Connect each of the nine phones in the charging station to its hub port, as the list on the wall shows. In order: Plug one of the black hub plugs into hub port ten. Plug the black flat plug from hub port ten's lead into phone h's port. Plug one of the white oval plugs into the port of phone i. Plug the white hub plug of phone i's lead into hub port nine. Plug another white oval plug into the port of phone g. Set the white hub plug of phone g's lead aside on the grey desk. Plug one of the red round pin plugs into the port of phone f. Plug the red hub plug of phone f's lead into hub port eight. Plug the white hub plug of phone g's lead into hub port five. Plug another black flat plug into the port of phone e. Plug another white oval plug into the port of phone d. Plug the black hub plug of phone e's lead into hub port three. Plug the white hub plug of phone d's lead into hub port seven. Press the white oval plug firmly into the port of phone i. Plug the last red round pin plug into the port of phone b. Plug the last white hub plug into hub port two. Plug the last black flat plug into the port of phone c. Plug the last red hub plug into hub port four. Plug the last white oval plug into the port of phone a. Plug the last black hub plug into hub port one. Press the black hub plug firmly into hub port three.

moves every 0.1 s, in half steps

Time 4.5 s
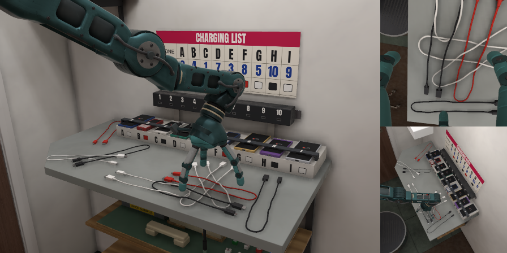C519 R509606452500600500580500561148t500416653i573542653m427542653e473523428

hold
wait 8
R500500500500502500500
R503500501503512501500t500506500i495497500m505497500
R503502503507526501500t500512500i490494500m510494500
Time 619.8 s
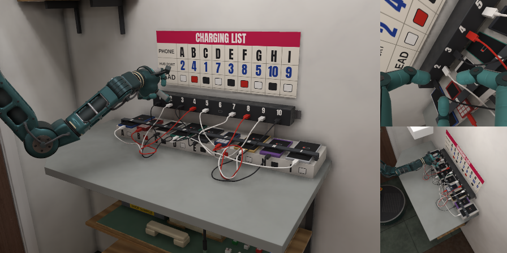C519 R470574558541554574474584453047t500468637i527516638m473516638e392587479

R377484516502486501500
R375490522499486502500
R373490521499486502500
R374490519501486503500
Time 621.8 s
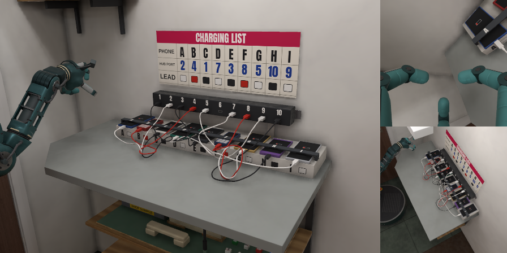C519 R401570568518555582485584447050t500466638i529516638m471517638e362595468

hold
hold
hold
hold
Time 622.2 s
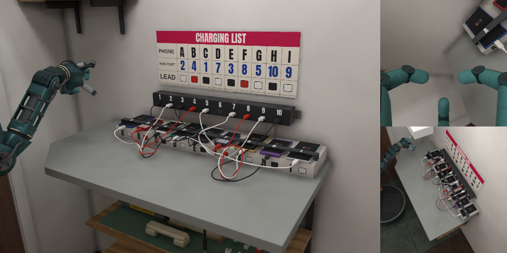C519 R401570568518555582485584447050t500466638i529516638m471517638e362595468

done
